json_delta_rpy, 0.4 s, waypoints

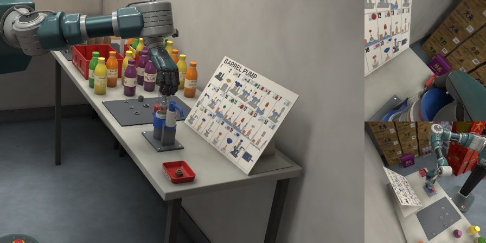R 487 -279 194, -1 -1 -100, -9 -100 2, 47, tips 15 14 125, 22 77 126, 3 76 126, -12 69 122, -28 71 109. Base. Camera -603 -1378 763, 67 62 -40, 71 -70 11

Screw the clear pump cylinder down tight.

{"arm": {"position": {"x": 0.0, "y": 1.4, "z": 0.8}, "rotation": {"roll": 0.9, "pitch": 0.3, "yaw": 50.5}, "grip": 0.63, "thumb": {"thumb_x": -0.1, "thumb_y": -5.4, "thumb_z": 0.0}, "index": {"index_x": 0.0, "index_y": 8.3, "index_z": 0.0}, "middle": {"middle_x": 0.0, "middle_y": 8.3, "middle_z": 0.0}, "ring": {"ring_x": 0.0, "ring_y": 15.5, "ring_z": 0.1}, "little": {"little_x": 0.0, "little_y": 15.3, "little_z": 0.0}}, "base": {"forward": -0.1, "left": 0.0, "turn_left": 0.0}}
